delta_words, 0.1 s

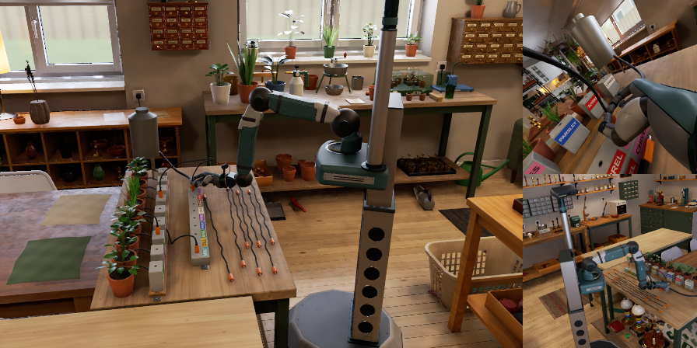R -302 844 1862, -88 24 -42, -42 3 90, 0, tips 20 37 105, 20 53 108, 6 45 62. Base. Camera 909, 0 39 92, 100 -1 0

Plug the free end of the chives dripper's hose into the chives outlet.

R right 2 down 12 near 3 tipright 1 open 1t499512494i501489493m500500500 B500500500
